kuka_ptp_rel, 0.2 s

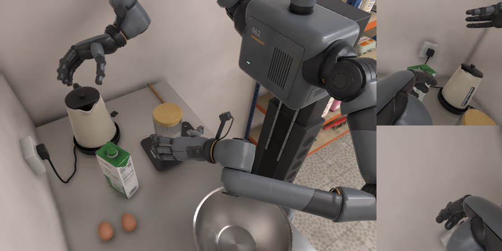R joints -47 136 56 107 -121 27 -35, 634 -151 413, 55 69 -47, 78 -62 0, 78, tips 17 -1 123, 28 94 125, 6 94 124, -17 94 121. L joints 15 57 -31 118 -92 32 -142, 444 -1 228, -20 -85 -48, -98 22 2, 96, tips 17 26 116, 30 -119 116, 6 -120 117, -19 -119 113. Torso joints 795. Camera 682 470 830, -34 -59 -73, -86 51 -1

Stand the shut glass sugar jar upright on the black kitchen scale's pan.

L: PTP_REL {A1 -0.37, A2 0.53, A3 0.87, A4 0.03, A5 1.65, A6 0.33, A7 -1.41}
